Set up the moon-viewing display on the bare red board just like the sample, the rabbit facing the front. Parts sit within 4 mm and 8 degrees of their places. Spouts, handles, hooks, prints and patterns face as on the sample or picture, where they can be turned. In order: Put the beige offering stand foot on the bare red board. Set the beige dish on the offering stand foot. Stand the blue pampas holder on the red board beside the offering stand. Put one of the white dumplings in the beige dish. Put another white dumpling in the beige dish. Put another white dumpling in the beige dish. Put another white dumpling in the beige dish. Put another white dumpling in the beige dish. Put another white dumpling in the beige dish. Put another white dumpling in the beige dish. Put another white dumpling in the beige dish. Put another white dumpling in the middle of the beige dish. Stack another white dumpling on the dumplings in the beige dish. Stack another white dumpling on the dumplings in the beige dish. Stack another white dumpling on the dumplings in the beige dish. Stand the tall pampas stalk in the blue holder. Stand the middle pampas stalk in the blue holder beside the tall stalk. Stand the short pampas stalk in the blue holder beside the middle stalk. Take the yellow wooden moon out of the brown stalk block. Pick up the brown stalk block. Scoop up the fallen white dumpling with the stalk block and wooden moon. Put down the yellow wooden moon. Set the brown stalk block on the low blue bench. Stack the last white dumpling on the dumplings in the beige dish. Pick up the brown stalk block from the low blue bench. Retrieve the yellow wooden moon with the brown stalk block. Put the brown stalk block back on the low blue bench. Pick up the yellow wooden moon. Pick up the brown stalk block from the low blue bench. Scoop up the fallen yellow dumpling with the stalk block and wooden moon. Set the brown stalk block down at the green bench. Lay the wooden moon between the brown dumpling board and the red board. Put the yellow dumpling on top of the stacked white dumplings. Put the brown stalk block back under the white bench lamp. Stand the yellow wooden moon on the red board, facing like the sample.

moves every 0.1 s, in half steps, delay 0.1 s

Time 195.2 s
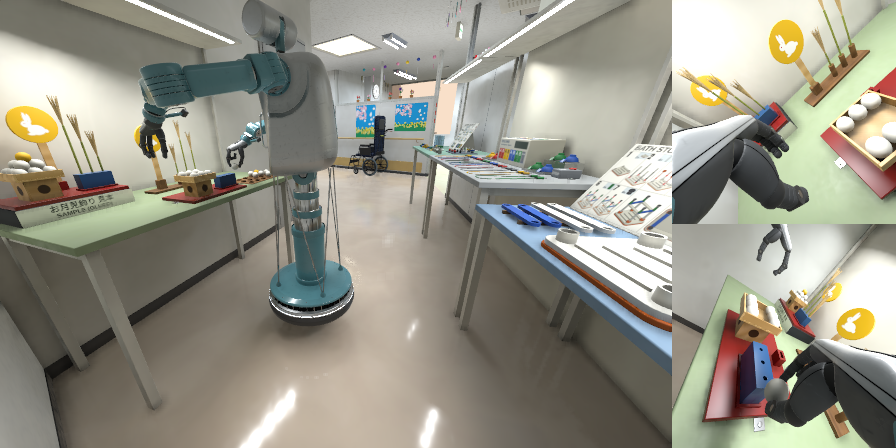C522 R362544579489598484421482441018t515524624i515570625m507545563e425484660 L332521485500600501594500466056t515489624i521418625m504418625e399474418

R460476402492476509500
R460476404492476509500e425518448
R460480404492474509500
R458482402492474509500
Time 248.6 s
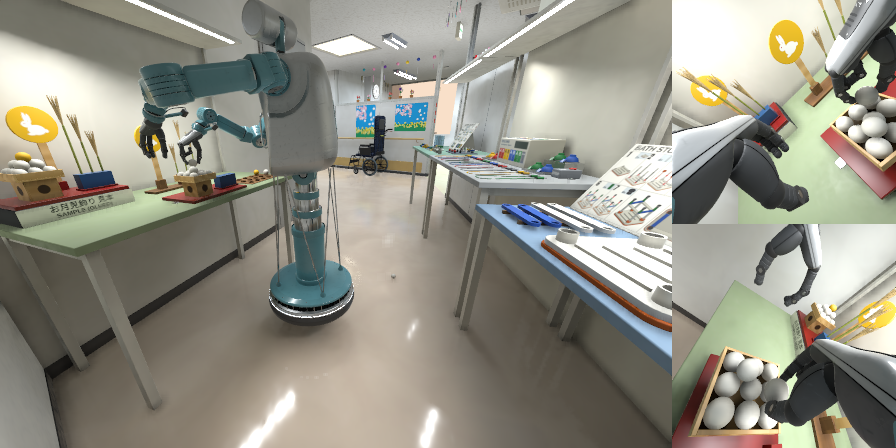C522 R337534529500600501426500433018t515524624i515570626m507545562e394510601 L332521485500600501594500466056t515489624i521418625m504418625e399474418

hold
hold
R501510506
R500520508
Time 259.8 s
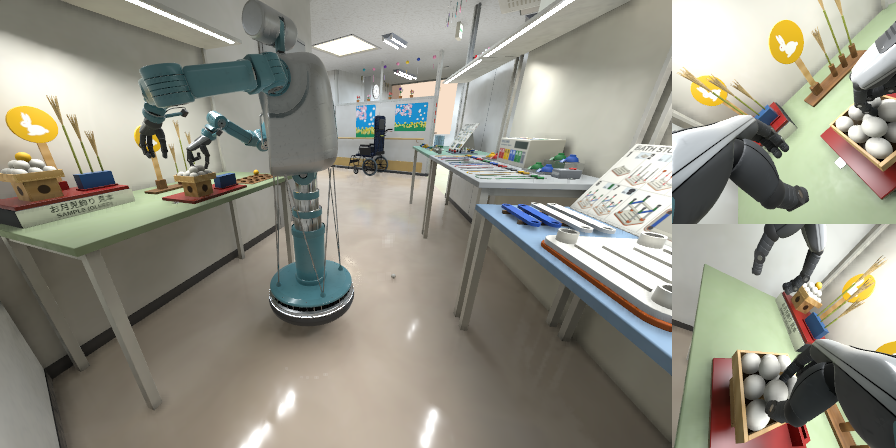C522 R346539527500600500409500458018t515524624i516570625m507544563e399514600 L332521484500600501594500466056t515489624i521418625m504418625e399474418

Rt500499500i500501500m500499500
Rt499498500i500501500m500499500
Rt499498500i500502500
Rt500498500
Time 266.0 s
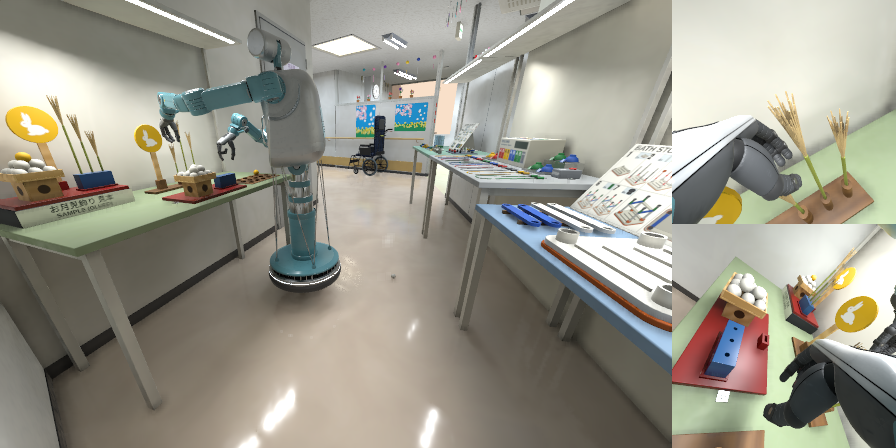C522 R348537595500600500424500435024t515520624i515574625m507543574e384515678 L282512592509595530596500470023t515472624i521433625m504434626e358473527

hold
L501508504
L502520511
L504540521
L507554528
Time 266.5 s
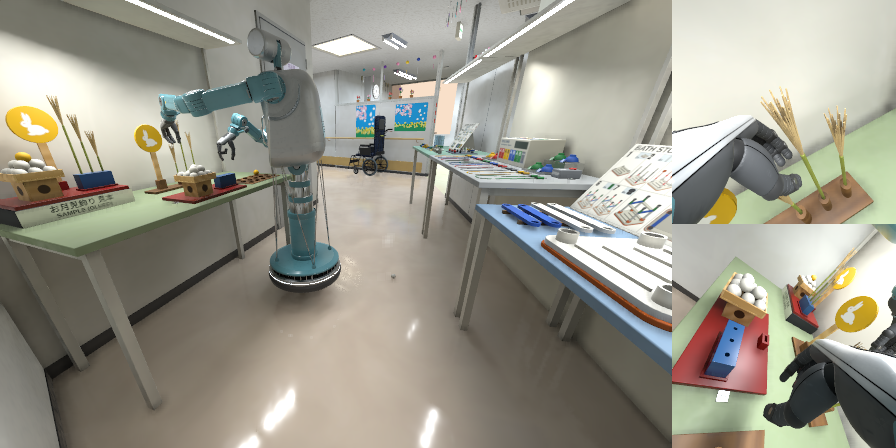C522 R348537595500600500424500435024t515520624i515574625m507543574e384515678 L282514594509595530596500471023t515472624i521433625m504434626e359474527

L509560526
L506554520
L504542513
L502530509
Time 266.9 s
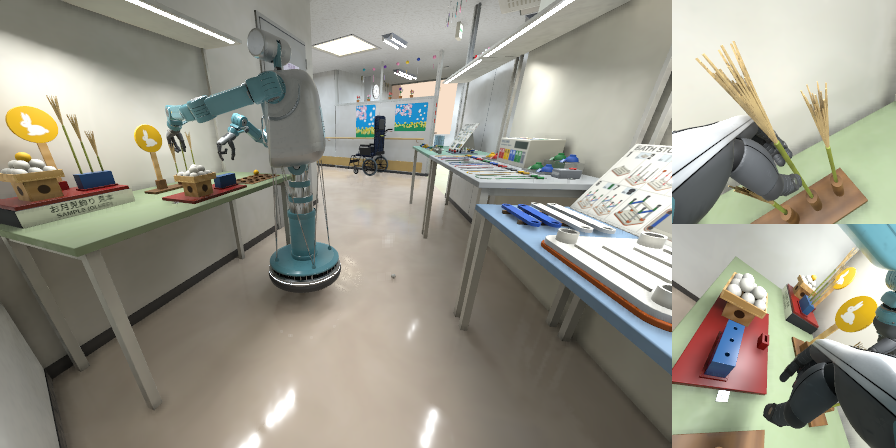C522 R348537595500600500424500435024t515520624i515574625m507543574e384515678 L284526599509595530596500470023t515472624i521433625m504434626e359479531

hold
L500504500
L500500500
hold
Lt500498500i500502500m500503500
Lt500496500i500504500m500506500
Lt500496500i500504500
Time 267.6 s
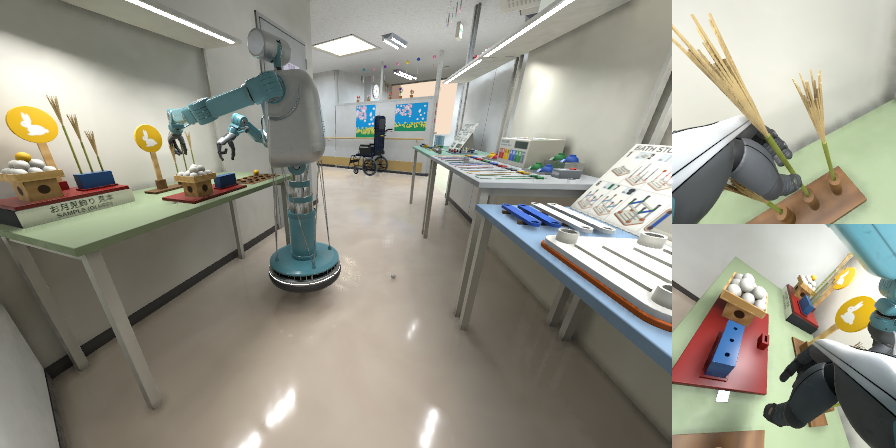C522 R348537595500600500424500435024t515520624i515574625m507543574e384515678 L284529599509595530596500471023t515472624i521434625m504435626e360481533

Lt500496500i500504500m500506499
Lt500497500i500505500m500506499
Lt500497500m500505500
Lt500497500i500505500m500504500
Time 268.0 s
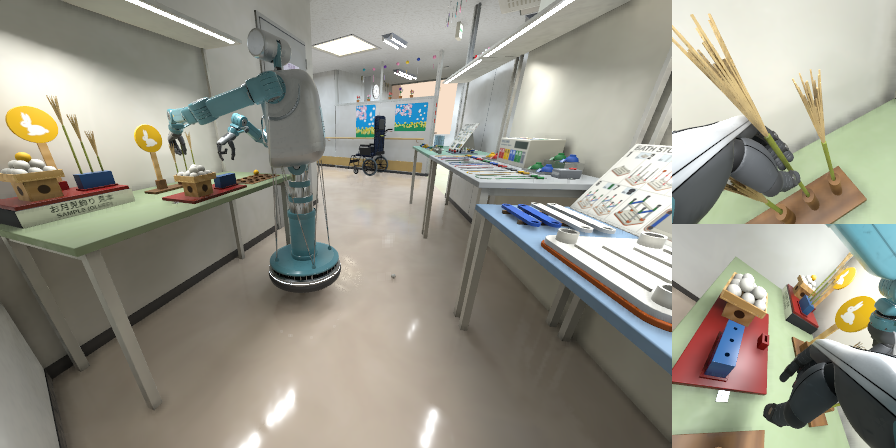C522 R348537595500600500424500435024t515520624i515574625m507543574e384515678 L284529599509595530596500470011t516467624i521439625m504442625e360481533

Lt500496500i500505500m500504500
Lt499496500i500505500m500505500
Lt499496500i500505500
Lt500496500i500505500
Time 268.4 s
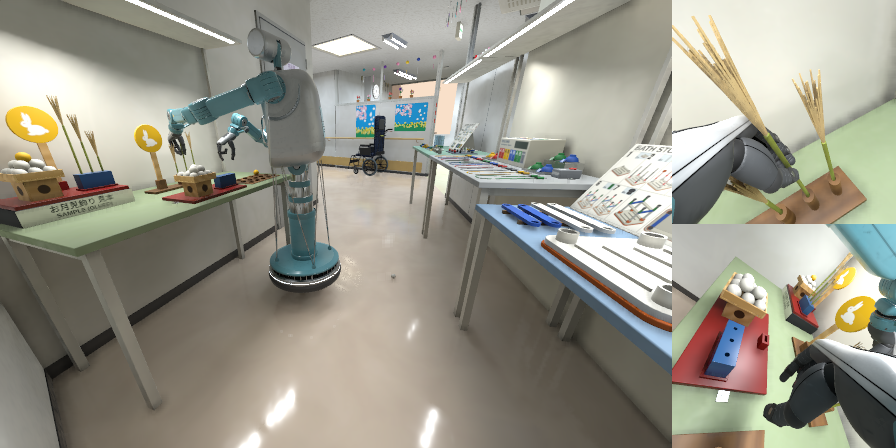C522 R348537595500600500424500435024t515520624i515574625m507543574e384515678 L284529599509595530596500470002t515463624i521445626m504448625e360481533

Lt500498499i500502499m500500499
Lt501494498i500504498m500502499
Lt501493497m500502498
L500498500t501492497i500504498m500504498
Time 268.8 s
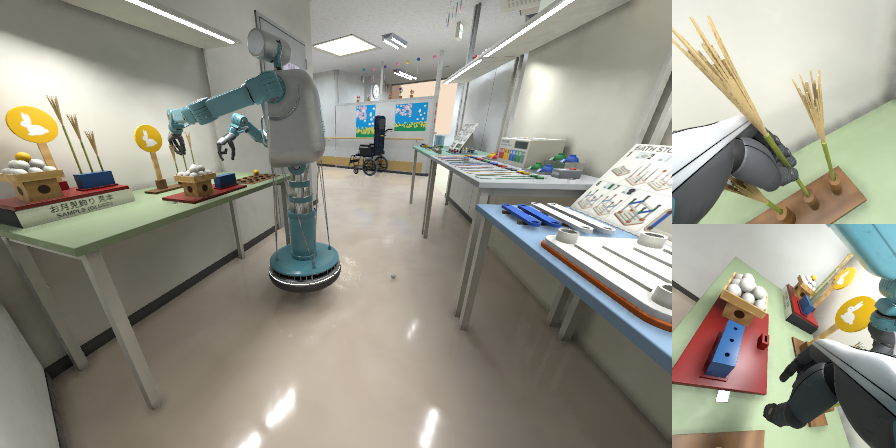C522 R348537595500600500424500435024t515520624i515574625m507543574e384515678 L284529599509595530596500470000t515462624i521447625m504448625e360481533

L500486500t500493498e497486495
L500468500m500504499
L500446500i499504499
R500500500 L500434500
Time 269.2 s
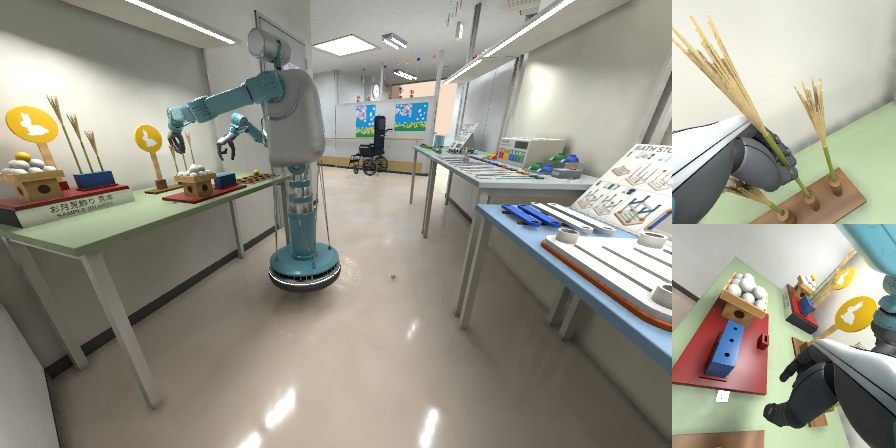C522 R348537595500600500424500435024t515520624i515574625m507543574e384514678 L284526599509595530596500470000t516461624i522448625m504449625e359479532

L502430498
L509438494500504500500t500494498i499506497
L529458479500510500500t500495499i499506498m501500500
L552480464500518498500t501496499i500504499
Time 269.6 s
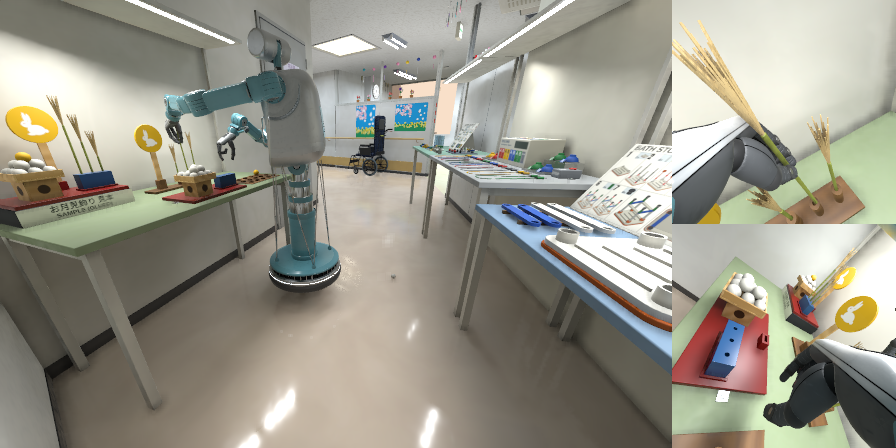C522 R348537596500600500424500435024t515520624i515574625m507543574e384514678 L285512599509595529595500470000t515460624i521447625m504451624e358473529

L575494450500526498500e522510409
L587496442500532500500t500495498i500505498m500501499
L594498437500534500500t500494498i499506498
L596496438500536498500
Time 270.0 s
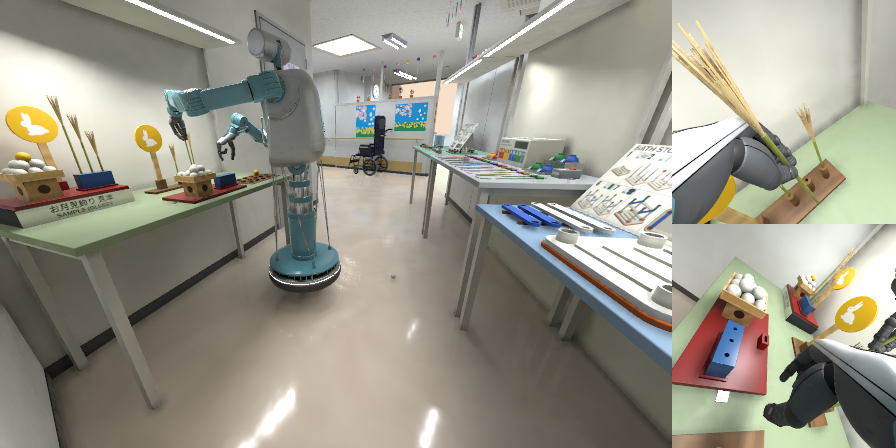C522 R348537595500600500424500435024t515520624i515574625m507543574e384514678 L299509589513595527589501454000t516460624i522447626m505451625e363475512

L596496438500536498500
L596496438500534498500m500501500
L594496437500534498500
L594498437500536498500
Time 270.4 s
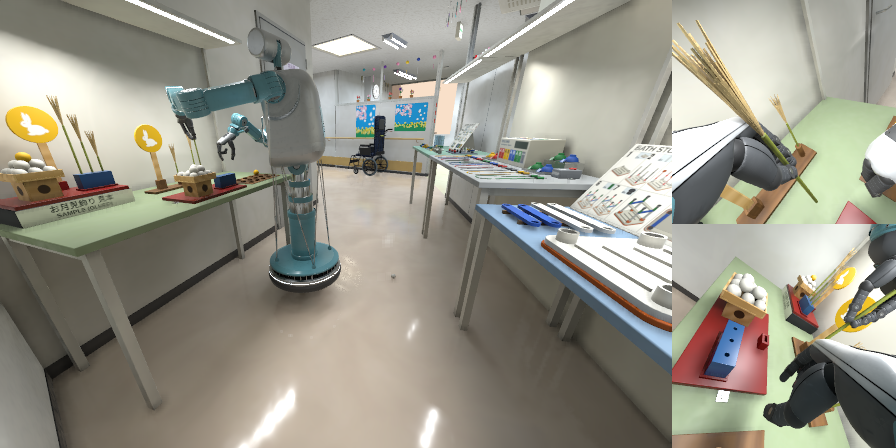C522 R348537595500600500424500435024t515520624i515574625m507543574e384514678 L319508576519595523575501434000t515460624i521447626m504451624e373477494

L596498438500536498500e558490436
L594496437500534498500
L587496442500532498500
L577498450500528498500
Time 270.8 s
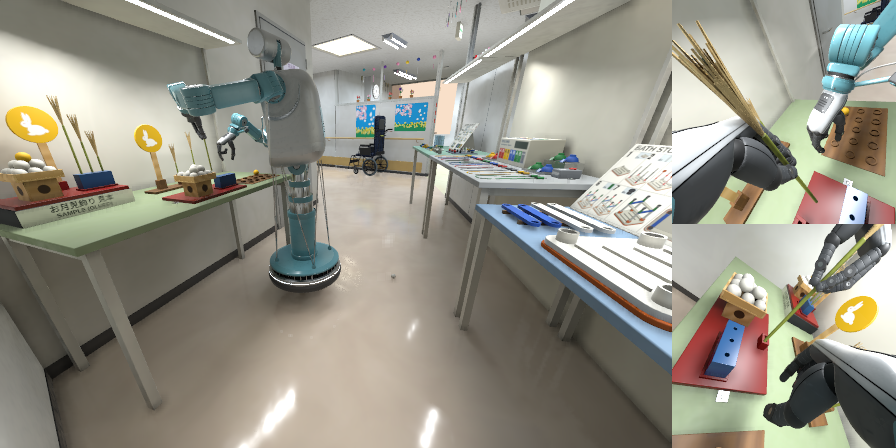C522 R348537595500600500424500435024t515520624i515574625m507543574e384514678 L339507563524595518556501417000t515460624i521447626m504451624e385476480

L554506466500520498500
L528512481500512498500
L509510494t501495499
Lt500496499i500504498m500499500
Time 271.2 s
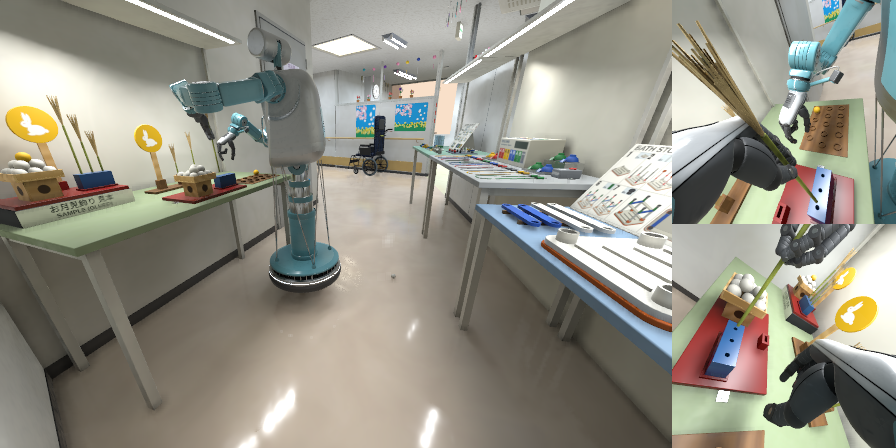C522 R348537595500600500424500435024t515520624i515574625m507543574e384514678 L352508555527595514544501410000t515460624i521447626m504451624e394475473

hold
Lm500501500
L500502500
L500510500496500501500
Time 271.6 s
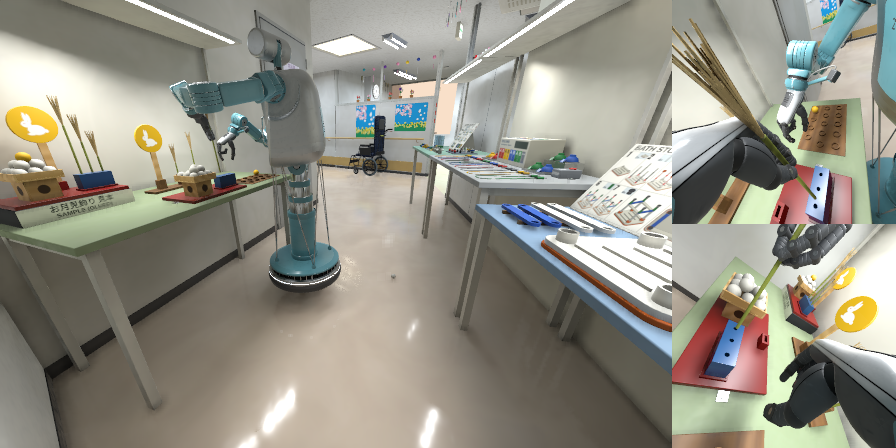C522 R348537595500600500424500435024t515520624i515574625m507543574e384514678 L352509555528595514543501410000t515460624i522448625m504451625e394475473

L502516498493500505500
L502518498495500505500
L502520498497500504500
L500518498
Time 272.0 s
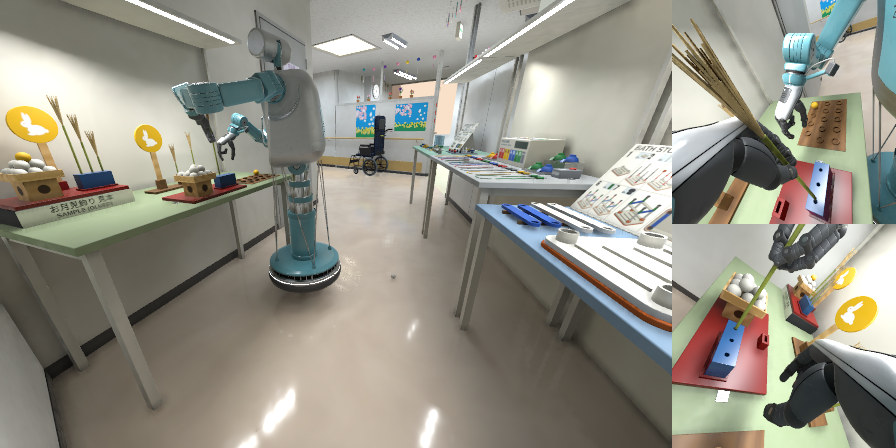C522 R348537595500600500424500435024t515520624i515574625m507543574e384514678 L352511555526596511543499410000t515460624i522448625m504451625e395475473

L500512500
L500508500t501495499i499504499
Lt501494498
Li499505499
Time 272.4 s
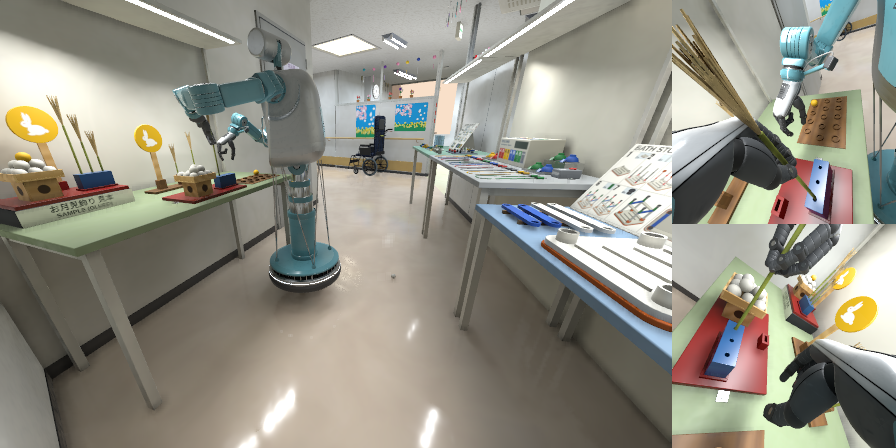C522 R348537595500600500424500435024t515520624i515574625m507543574e384514678 L352514555525596510543499410000t515459624i522448625m504453624e395476473

Li499505498
Lt500494498i499506498m500501500
L500498500
L500490500
L500486500t500495499i499505498
L500484500t500497499i500504498m500499500
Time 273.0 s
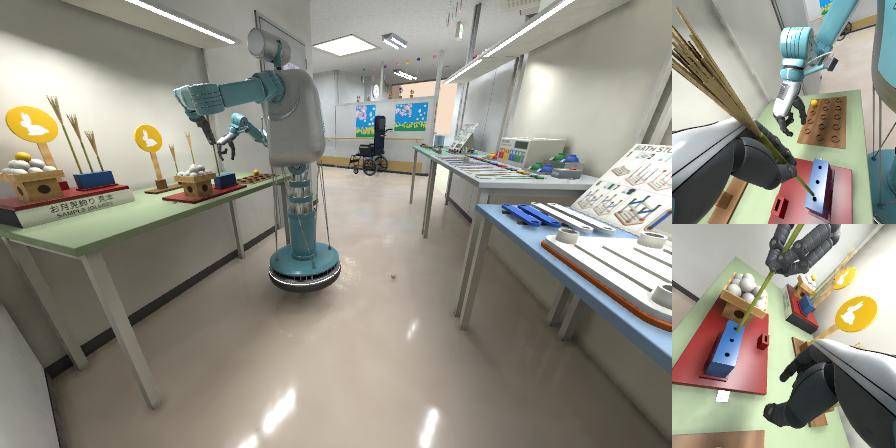C522 R348537595500600500424500435024t515520624i515574625m507543574e384514678 L352513555525596510543499410000t515459624i521448626m504453624e395476473

hold
Lt500496499m500501500
Li499504499m500501500
hold
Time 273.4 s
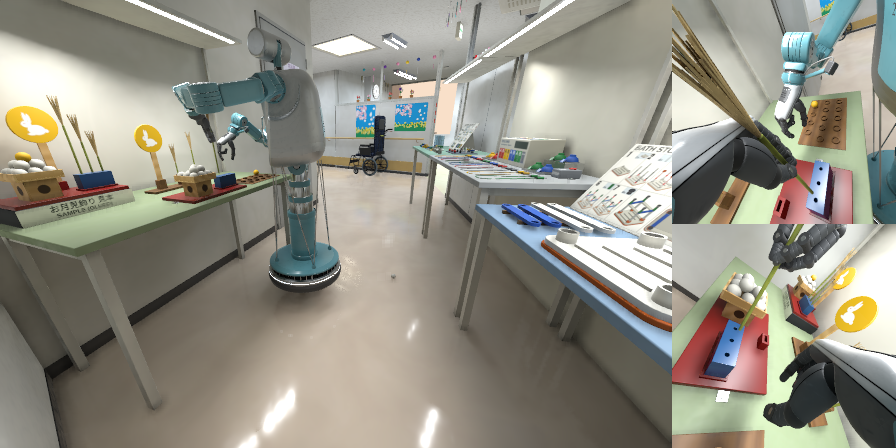C522 R348537595500600500424500435024t515520624i515574625m507543574e384514678 L352511554525596510543499410000t515459624i522449625m504452624e395475473

hold
L500504500496500499500
L500508500494500499500
L500510500492500498500
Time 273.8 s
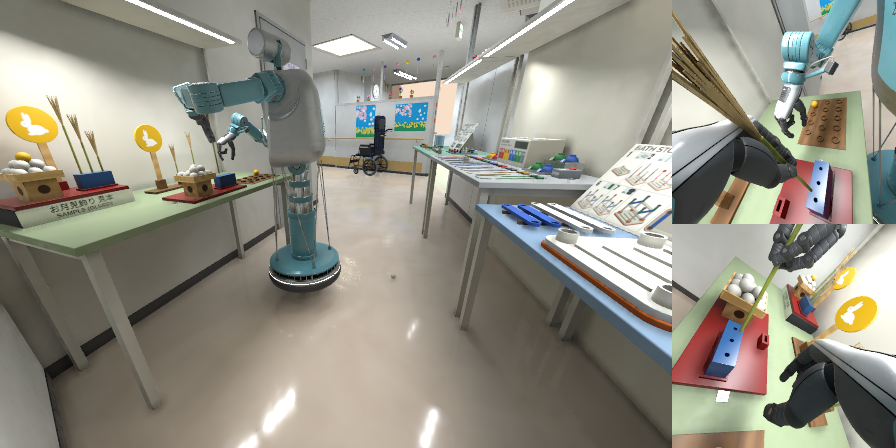C522 R348537595500600500424500435024t515520624i515574625m507543574e384514678 L352511554525596509543498410000t515459624i521449625m504453625e394475473

L500512498490500498500
L500512498
L500510500
L500510500
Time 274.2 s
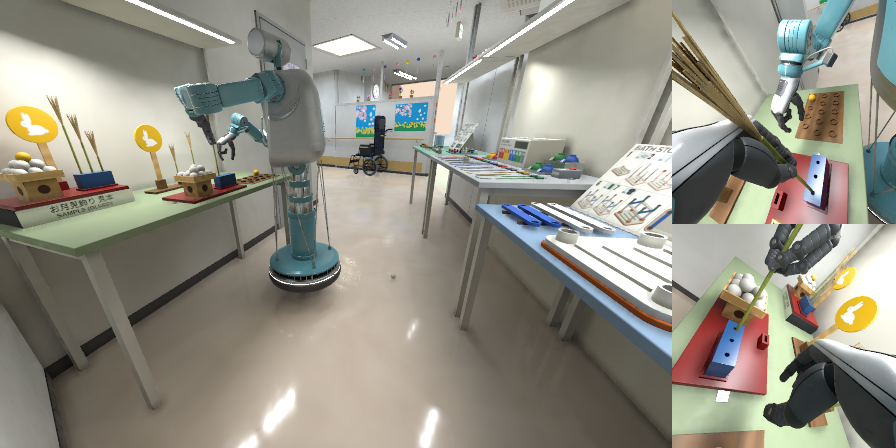C522 R348537595500600500424500435024t515520624i515574625m507543574e384514678 L352513554526596504543492410000t515459624i521449625m504453624e393476475

L500512500t501495498i499504498
Lt501494498i499505498
L502506500
Lt500494498
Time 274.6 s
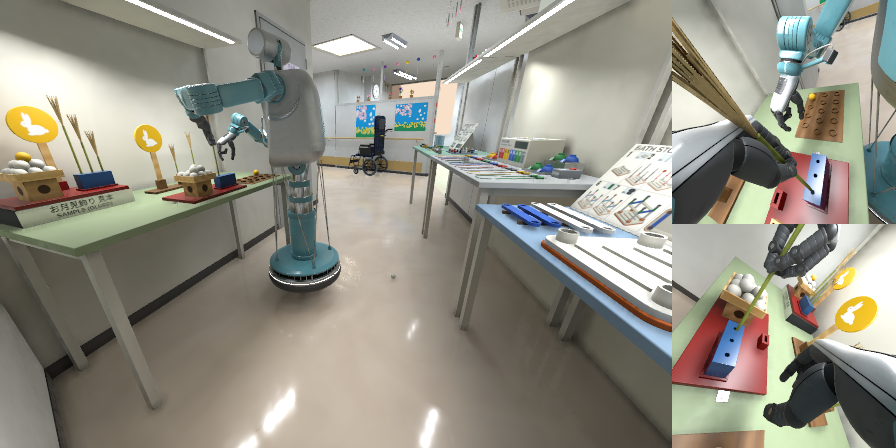C522 R348537595500600500424500435024t515520624i515574625m507543574e384514678 L352515554526596504543492410000t516458624i521450625m504454624e393476475

hold
L500504500
L500498500
L500492500
L500488500t500496499i500504499
L502486500t500497499i500503499
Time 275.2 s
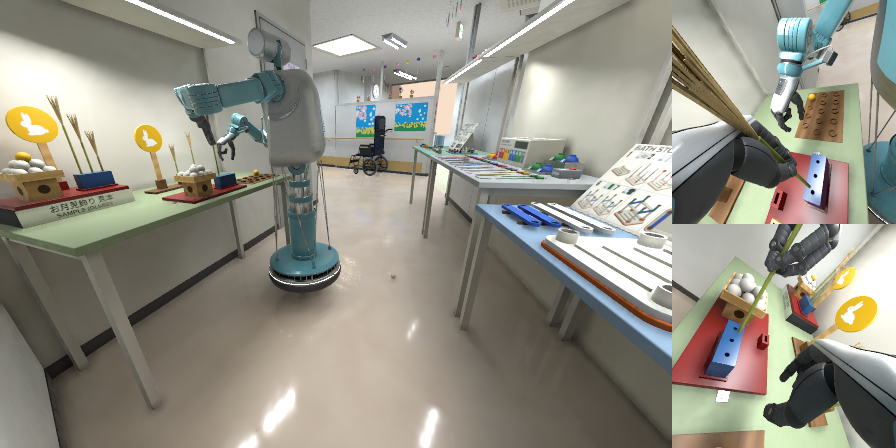C522 R348537595500600500424500435024t515520624i515574625m507543574e384514678 L352514554526596504543492410000t516457624i521450625m504453624e393476475

L500490500
hold
hold
hold
L502502500496500499500
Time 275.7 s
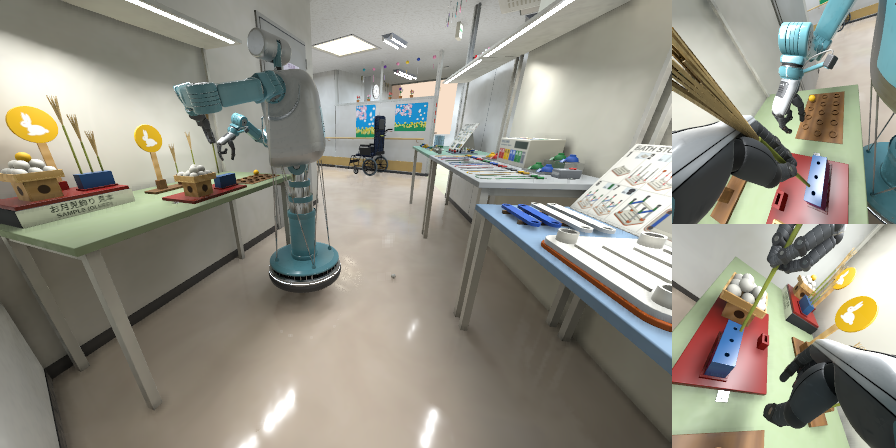C522 R348537595500600500424500435024t515520624i515574625m507543574e384514678 L352512554526596504543492410000t516458624i521450625m504453624e392475475

L502502500495500497500
L500504502493500496500
L500506502491500496500
L502506500490500498500
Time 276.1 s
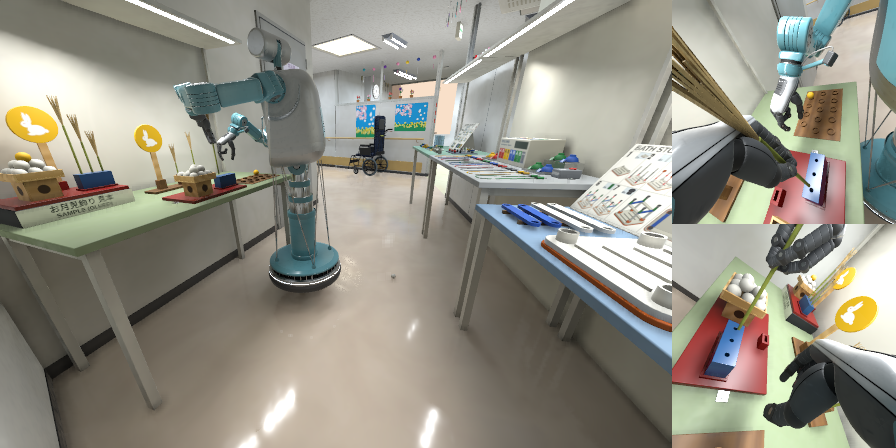C522 R348537595500600500424500435024t515520624i515574625m507543574e384514678 L352513554528596500543487410000t516458624i521450625m504453624e391475476

L502504500492500498500
hold
hold
hold
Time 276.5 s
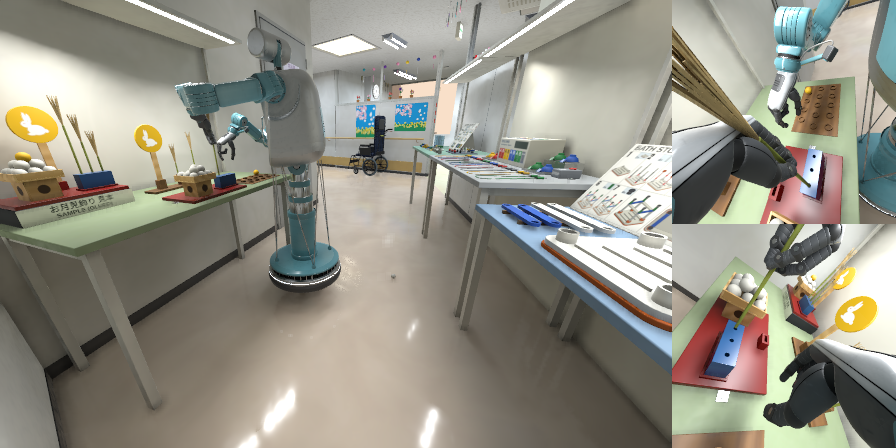C522 R348537595500600500424500435024t515520624i515574625m507543574e384514678 L353513554529596496543483411000t516458624i521450625m504453624e389475477

L500504500502500500500
L500508500
L500510500
L500508500
L500508500
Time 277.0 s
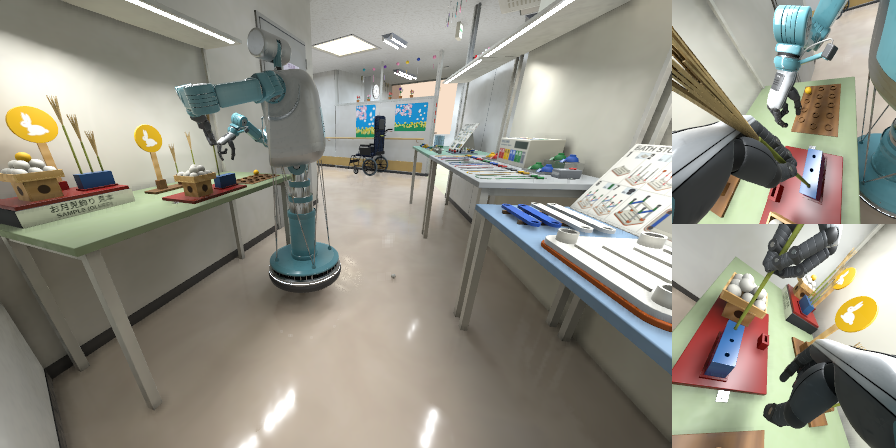C522 R348537595500600500424500435024t515520624i515574625m507543574e384514678 L353515554529596497543484411000t516458624i521450625m504453624e389476477

L500506500
L500504500
hold
hold
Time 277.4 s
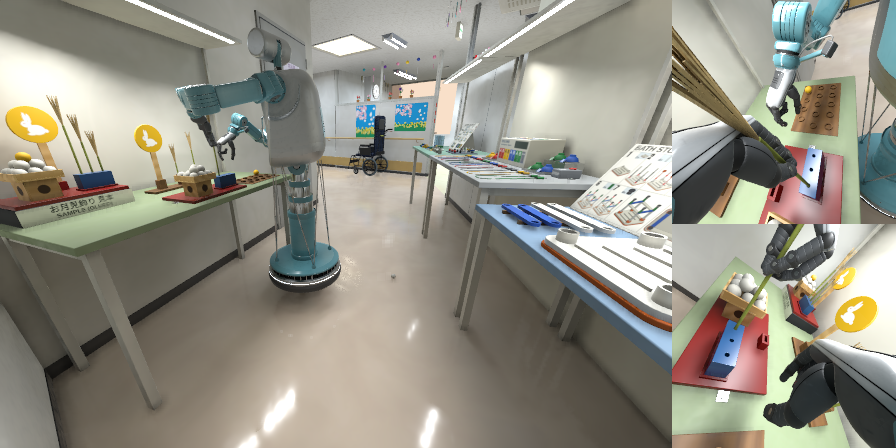C522 R348537595500600500424500435024t515520624i515574625m507543574e384514678 L353516554529596497543484411000t516458624i521450625m504453624e390476477

hold
L500514500
L500528500
L497544504496500499500e497510504
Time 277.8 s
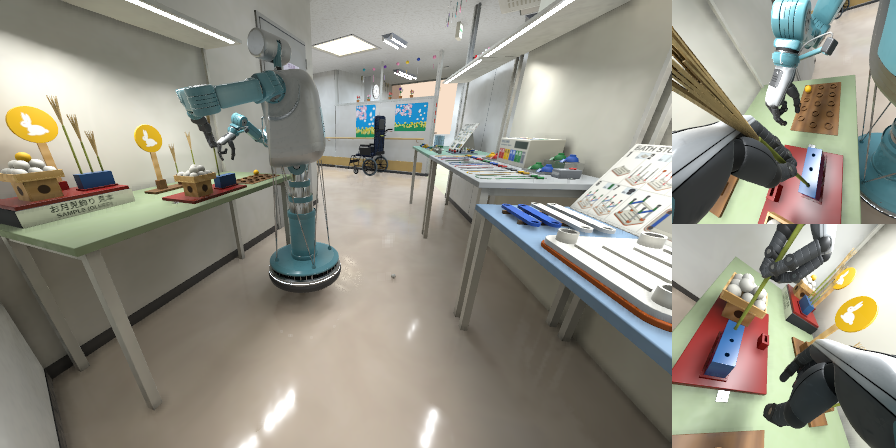C522 R348537595500600500424500435024t515520624i515574625m507543574e384514678 L353518554529596496543484411000t516458624i521450625m504453624e390477477

L496550507494500499500
L496544507
L499532504498500500500
L500518500
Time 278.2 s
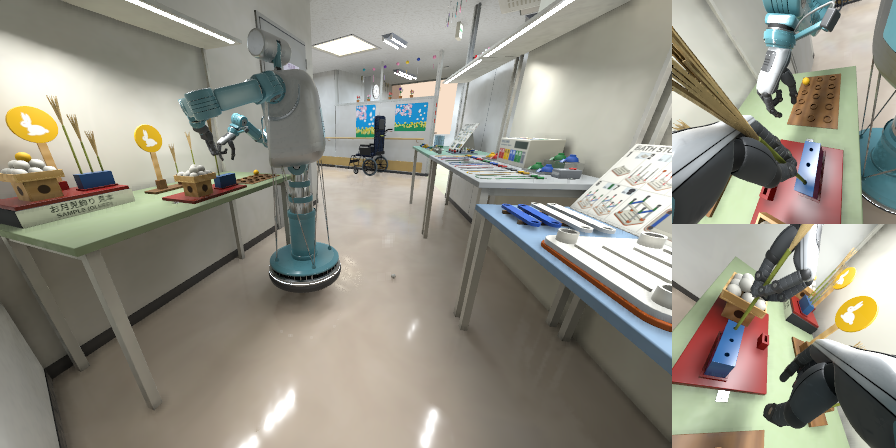C522 R348537596500600500424500435024t515520624i515574625m507543574e384515678 L352527555530595494542481412000t516458624i521450625m504454624e389479478

hold
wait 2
Lt500498499i500502499m500498500
Lt500505500i500494500m500491501
L500500500502500498500t499512501i501486502m500487502
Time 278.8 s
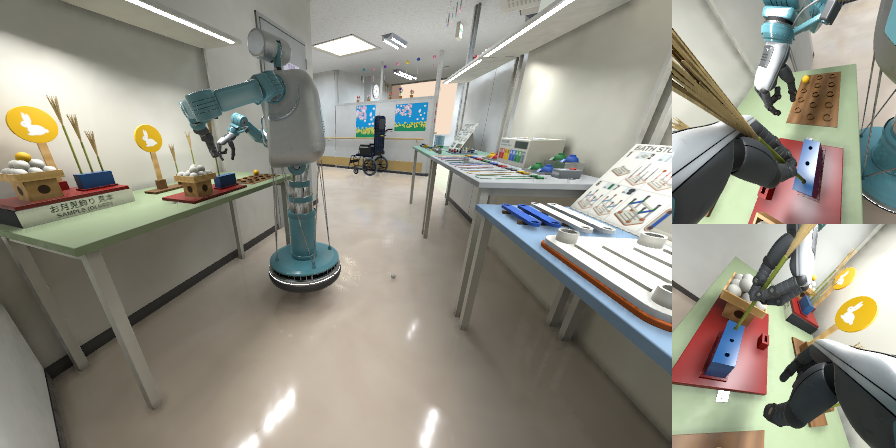C522 R348537595500600500424500435024t515520624i515574625m507543574e384515678 L352529555530595493542481412000t516458624i521450625m504453624e389480479

Lt499514501i500485501m499483502
L498500500504500499500i500487500m500484502
L498498500507500497500i499491498m501486500
L499494496518498493500i499497499m501496500
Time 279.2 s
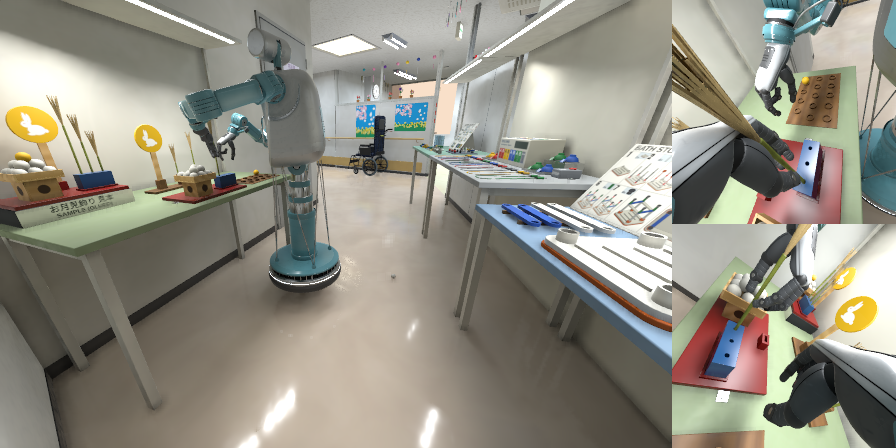C522 R348537595500600500424500435024t515520624i515574625m507543574e384515678 L352528555531595495542482411019t515470624i522435626m503437625e389481479

L500492492529498487500i500501500
L498492489532498484500m500502500
L498494491529498487500
L499496496518498493500i500501500m500501500
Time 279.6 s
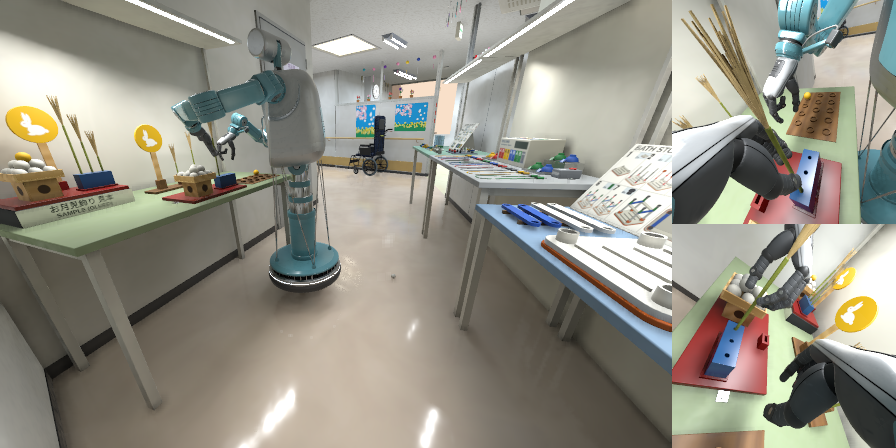C522 R348537595500600500424500435024t515520624i515574625m507543574e384515678 L352527555538592512542494410024t515472624i521433625m504433625e393482476

hold
hold
hold
L503500496
L505500493
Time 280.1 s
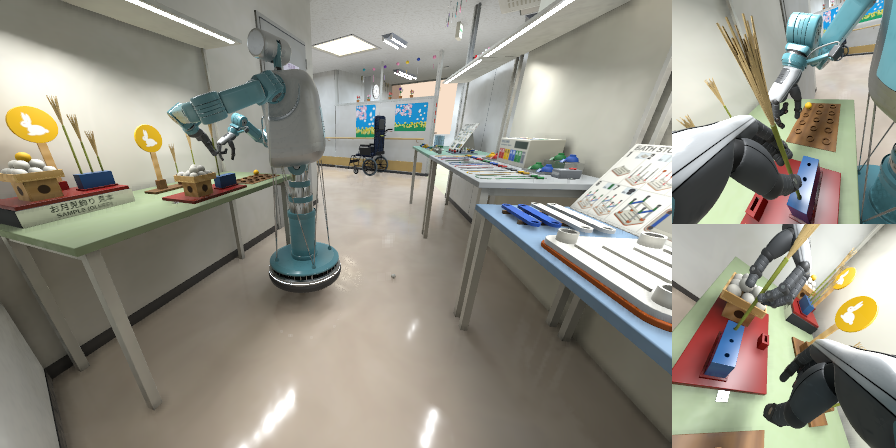C522 R348537595500600500424500435024t515520624i515574625m507543574e384515678 L352526554541589519543500410023t515472624i521434625m504433625e395483476

L505500493
L505500493
L504500493
L503500495
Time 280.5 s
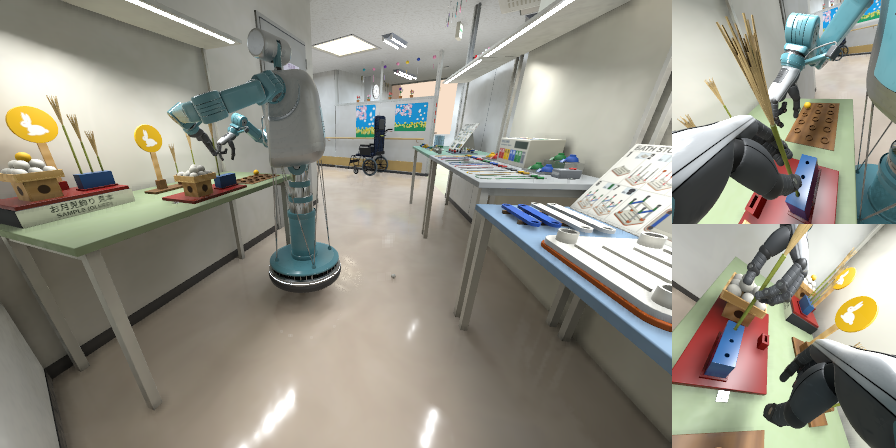C522 R348537595500600500424500435024t515520624i515574625m507543574e384515678 L353526553541589519543500410023t515472624i521434625m504433625e396482475

L503500496
hold
hold
hold
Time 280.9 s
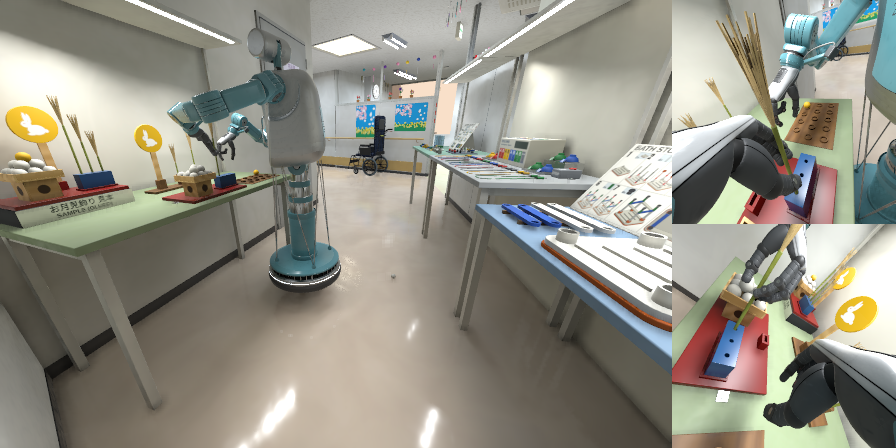C522 R348537595500600500424500435024t515520624i515574625m507543574e384515678 L354526552541589519543500410023t515472624i521434625m504433625e397482474

hold
L498500498
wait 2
L499500506
L496500511
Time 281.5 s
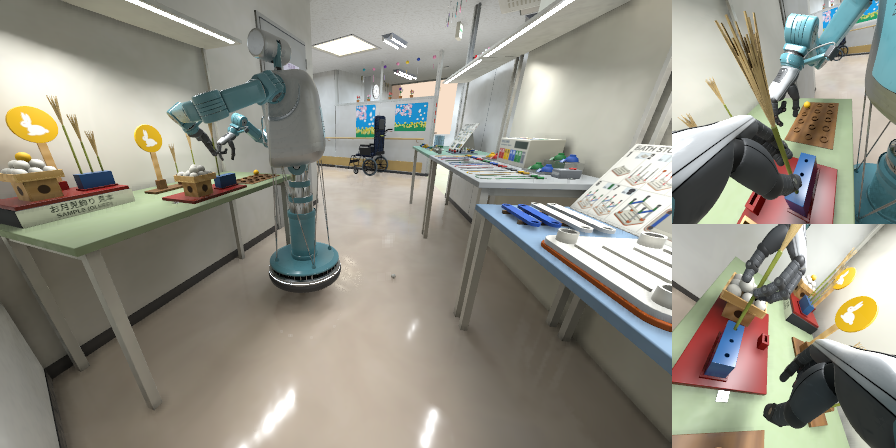C522 R348537595500600500424500435024t515520624i515574625m507543574e384515678 L354526552541589519543500410023t515472624i521434625m504433625e397482474

L495500515
L495500513
L496500507
hold
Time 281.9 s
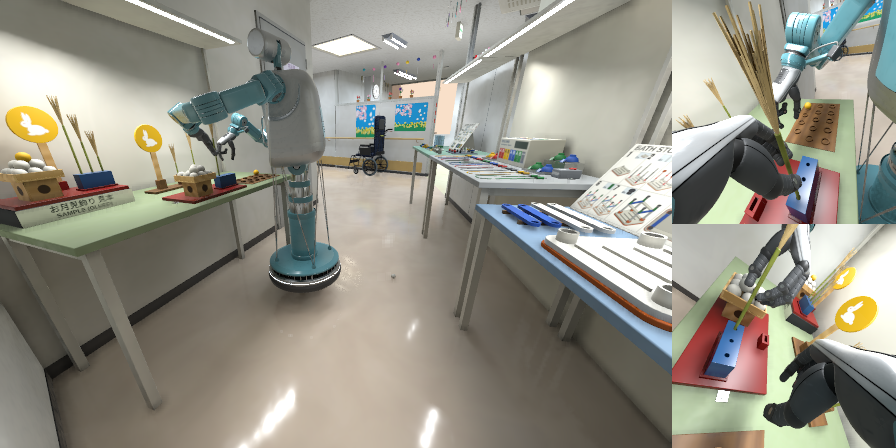C522 R348537595500600500424500435024t515520624i515574625m507543574e384515678 L353526555541589519543500410023t515472624i521434625m504433625e395483475

hold
L499502506
L498504512
L495502515
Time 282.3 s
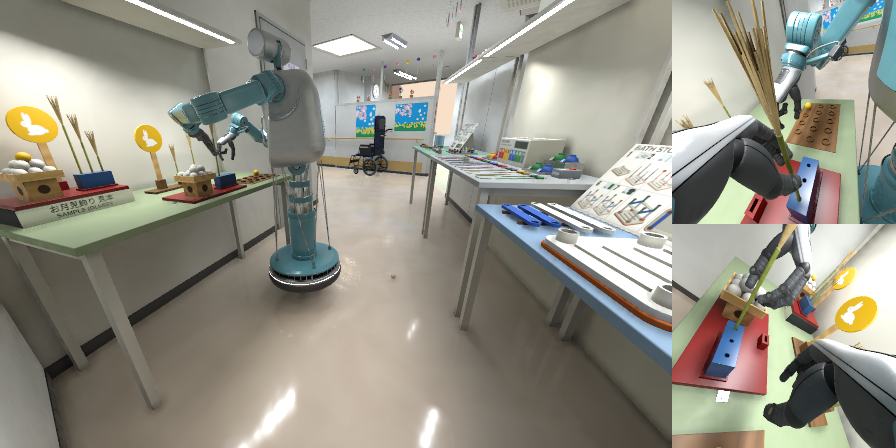C522 R348537595500600500424500435024t515520624i515574625m507543574e384515678 L352526555541589519543500410023t515472624i521434625m504434625e394483476

L491500515
L491500513
L494500511
L496500507
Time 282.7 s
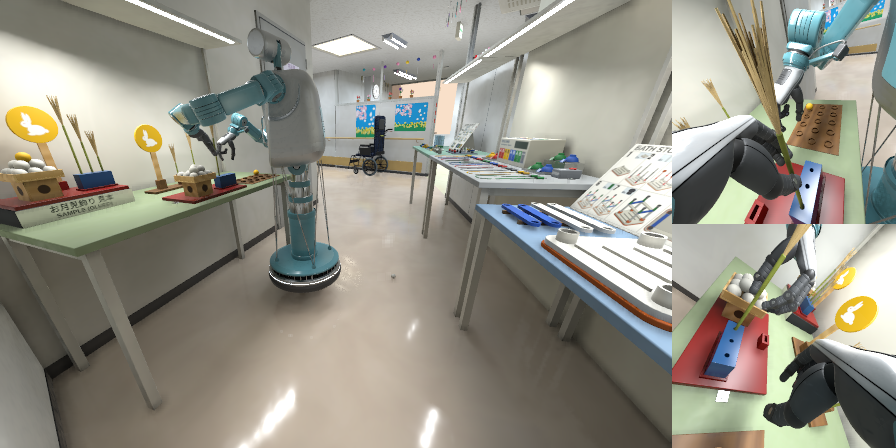C522 R348537595500600500424500435024t515520624i515574625m507543574e384515678 L351527558541589519543500410023t515472624i521434625m504434625e392484478

L498500502
L504500493
L507498483
L510498480
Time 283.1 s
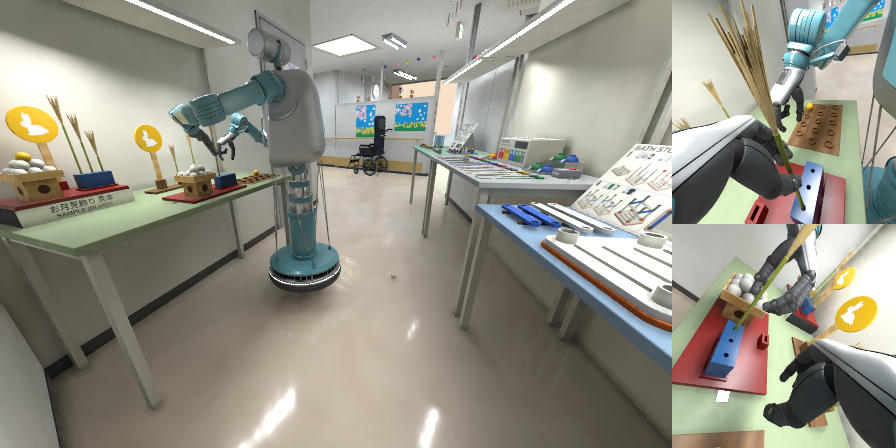C522 R348537595500600500424500435024t515520624i515574625m507543574e384515678 L351527558541589519543500410024t515472624i521434625m504434625e392484478

L510498482
L506498489
hold
hold
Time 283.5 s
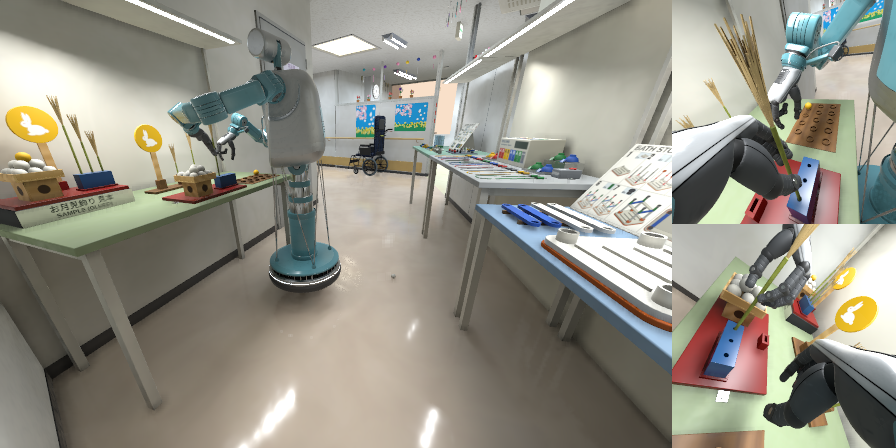C522 R348537595500600500424500435024t515520624i515574625m507543574e384515678 L352526555541589519543500410024t515472624i521434625m504434625e395483476

hold
L501500494
L504500491
L506500489
L506500491
L504500493
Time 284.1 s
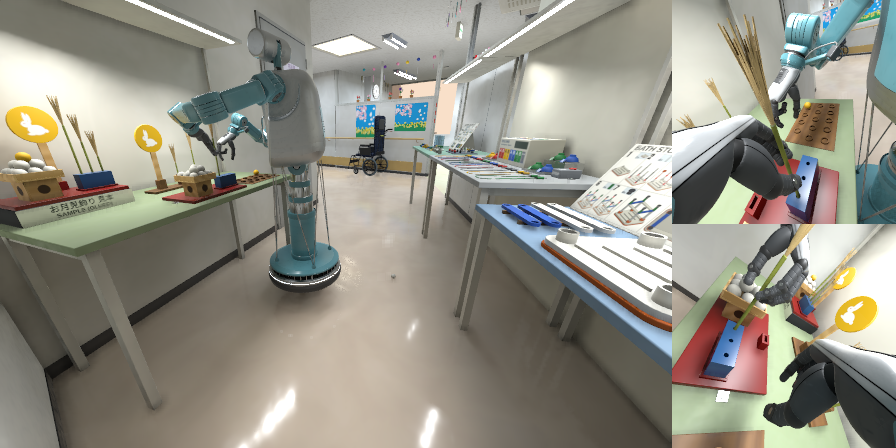C522 R348537595500600500424500435024t515520624i515574625m507543574e384515678 L353526553541589519543500410024t515472624i521434625m504434625e396483475

L503500495
hold
L500500498
hold
